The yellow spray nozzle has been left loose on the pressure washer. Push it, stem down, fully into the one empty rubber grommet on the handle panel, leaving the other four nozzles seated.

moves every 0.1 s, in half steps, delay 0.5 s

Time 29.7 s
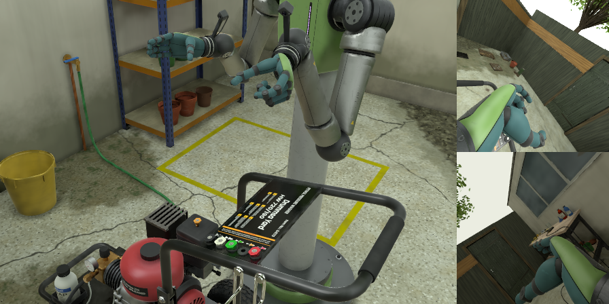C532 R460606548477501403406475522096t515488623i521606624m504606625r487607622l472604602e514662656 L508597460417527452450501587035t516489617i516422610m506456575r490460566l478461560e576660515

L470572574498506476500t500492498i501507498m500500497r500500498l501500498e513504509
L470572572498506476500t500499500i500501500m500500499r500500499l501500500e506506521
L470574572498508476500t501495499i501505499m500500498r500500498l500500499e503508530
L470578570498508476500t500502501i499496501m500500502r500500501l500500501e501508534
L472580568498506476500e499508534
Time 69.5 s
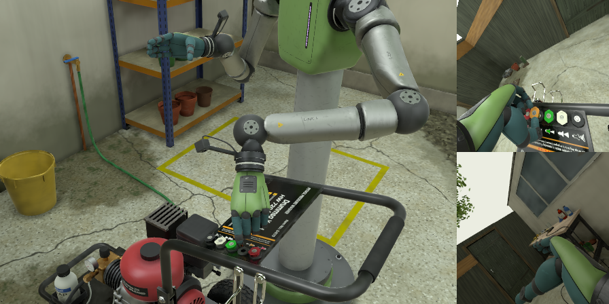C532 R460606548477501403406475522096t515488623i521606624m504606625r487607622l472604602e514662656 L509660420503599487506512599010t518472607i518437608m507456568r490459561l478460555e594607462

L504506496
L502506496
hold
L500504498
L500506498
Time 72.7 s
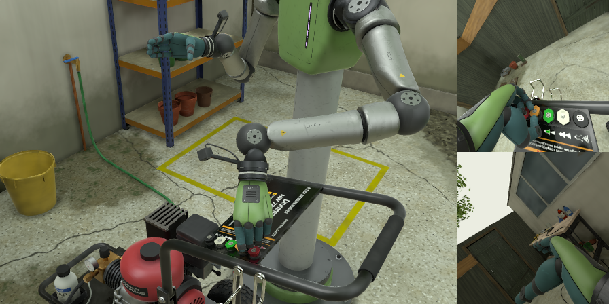C532 R460606548477501403406475522096t515488623i521606624m504606625r487607622l472604602e514662656 L510664419502599490506510599004t517469606i518442607m507456568r490459561l478460555e595608462

hold
hold
hold
hold
hold
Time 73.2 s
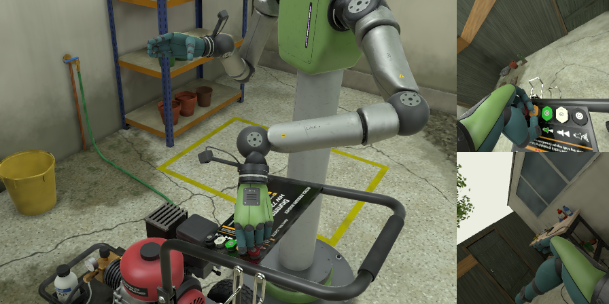C532 R460606548477501403406475522096t515488623i521606624m504606625r487607622l472604602e514662656 L510666419502599490506510599004t517469607i519443607m507456568r490459561l478460555e595608462

L501502494500498498500t500496498i500502499
L503506494t501493496i501505497m500500499r500499498l500500499
L503510494m500500497l500499498
L503512490500500500500t501493496i501504498r500499497
L503514488t501493497m500499497l500499498
L505516488r499499498
L505516486t501495497i500500501m500499498r499499498
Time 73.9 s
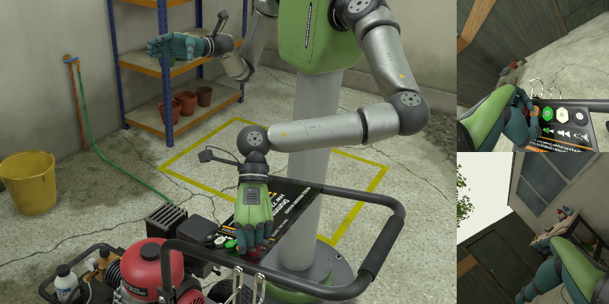C532 R460606548477501403406475522096t515488623i521606624m504606625r487607622l472604602e514662656 L510666419503600491506509599003t517469607i519443606m507456568r490459561l478460555e594609462

L505520484t501498498i499497502r500500499
L500502498500500500500t501500499i499495503m500500502r500501501l501501501
Lm500501504r500501503l501501502
L498504496t500499500i499499503r500501503l501501503
Lt500496499i500501502
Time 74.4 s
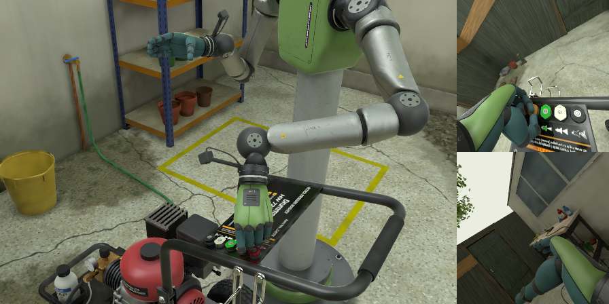C532 R461606548477501403406475522096t515488623i521606624m504606625r487607622l472604602e514662656 L510667420502600490507509599000t517466606i520448603m507455564r490457557l478459552e595609462

Lt500495499
Lt500495497i500501500r500500499l500500499
L500506496t501494497i500501500m500500499
L502510496t501495497
L503514494t501495497
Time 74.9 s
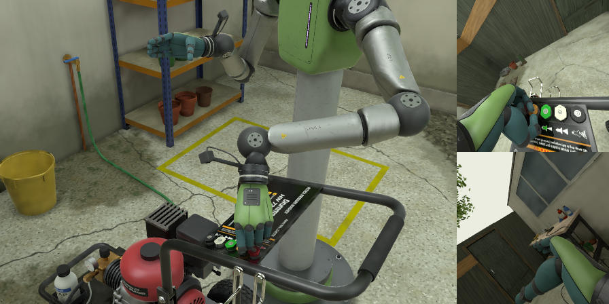C532 R460606548477501403406475522096t515488623i521606624m504606625r487607622l472604602e514662656 L510667420502599490507510599000t518467606i519447605m507456567r490458560l479460554e595609463

L504518494
L504522494
L505526492
L505530492
L507534493
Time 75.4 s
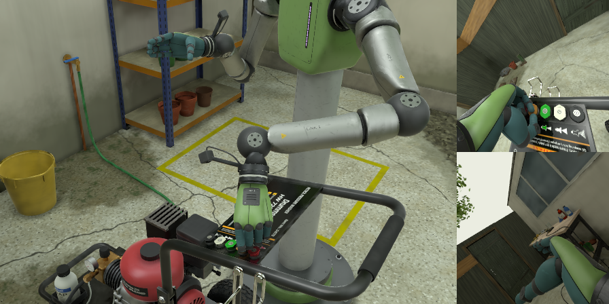C532 R460606548477501403406475522096t515488623i521606624m504606625r487607622l472604602e514662656 L510667420502599490507510599000t517465606i520448604m507456566r490459559l478460553e595609463

L507538491
L509542491t501497499i500499503
L509546491t500498500i499499504m500500501r500500501l501500501
L509550491
L511554489t500498500m500500502r500500502l500500502
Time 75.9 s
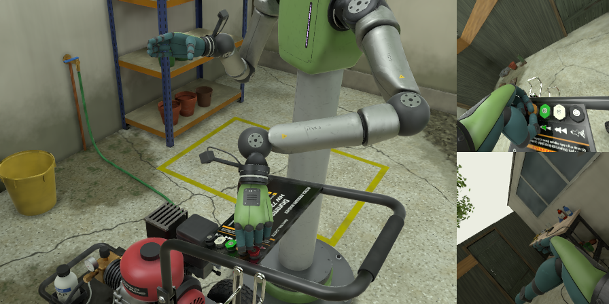C532 R461606548477501403406475522096t515488623i521606624m504606625r487607622l472604602e514662656 L510667420501599489507511599000t517465605i520448603m507456566r490459559l478460553e595610463

L501504494502500498500
L501504494504500496500
L501508494
Lm500500501
Ll501500500
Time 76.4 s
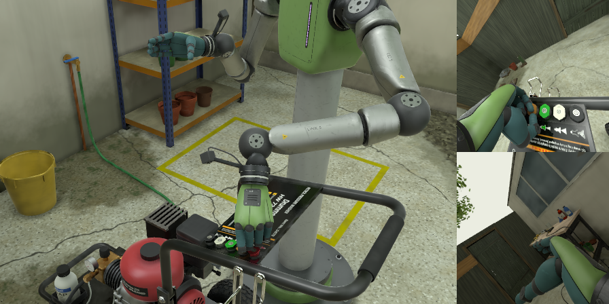C532 R461606549477501403406475522096t515488623i521606624m504606625r487607622l472604602e514662656 L510667420500599488507512599000t517465604i520448602m507456567r490459560l479460555e596610463

hold
L503506494502498498500t501499500i499497503
L500498496t501508509i497488512m500500502r500501502l500500501
L498480502496498498500t500519516i495471520r500500502l500500502
L492454517480500500500t497528516i495463518m499499503r500500502l500500503
L491438529470500501500t499522509i498464510m499500502r500500502l500500502
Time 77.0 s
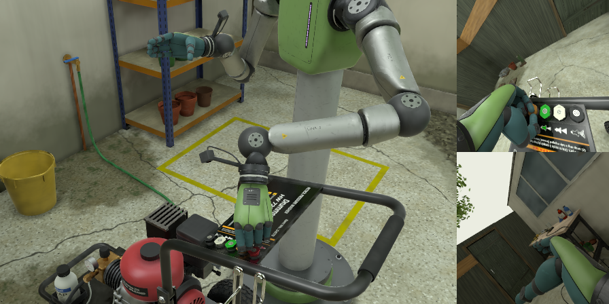C532 R460606548477501403406475522096t515488623i521606624m504606625r487607622l472604602e514662656 L510667420501599490507510599000t517465606i520448605m507456569r490458561l479460556e596610463

L488432541468500501500t498513503i500483501m500500503r500500502
L489434553470500501500i500497500l500501501
L491440563470500503500i500502500m500500502r500501501
L495452562474500502500r500501501e482502500
L495464556478500500500
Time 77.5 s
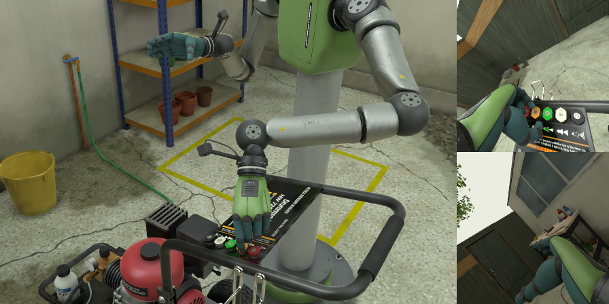C532 R460606548477501403406475522096t515488623i521606624m504606625r487607622l472604602e514662656 L509659422502598480507520598037t516489623i514416625m506456571r490459564l478460558e595608462

L496476542484500501500l501500500
hold
L500500504498500500500
hold
L500500500
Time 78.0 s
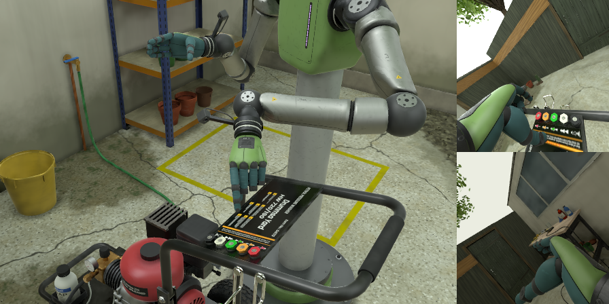C532 R460606548477501403406475522096t515488623i521606624m504606625r487607622l472604602e514662656 L507643436500589454506546589049t515497625i515409625m506456574r490460566l478461559e591609462

hold
hold
hold
hold
hold
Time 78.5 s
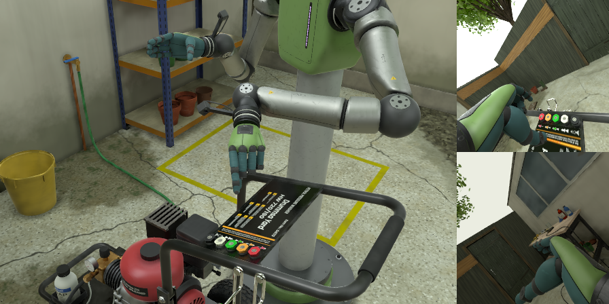C532 R460606548477501403406475522096t515488623i521606624m504606625r487607622l472604602e514662656 L506641440500586449506551586049t515497625i515409625m506456574r490460566l479461559e590610463

hold
hold
hold
hold
hold
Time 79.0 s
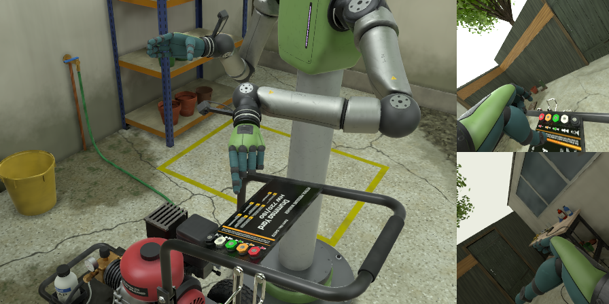C532 R460606548477501403406475522096t515488623i521606624m504606625r487607622l472604602e514662656 L506641440500586449506551586049t515497625i515409625m506456574r490460566l479461559e590610463

hold
hold
hold
hold
hold
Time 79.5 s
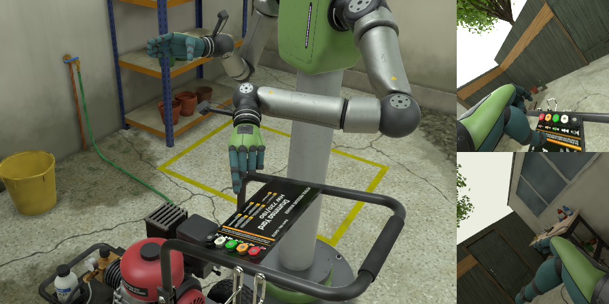C532 R460606548477501403406475522096t515488623i521606624m504606625r487607622l472604602e514662656 L506641440500586449506551586049t515497625i515409625m506456574r490460566l479461559e591610463

done
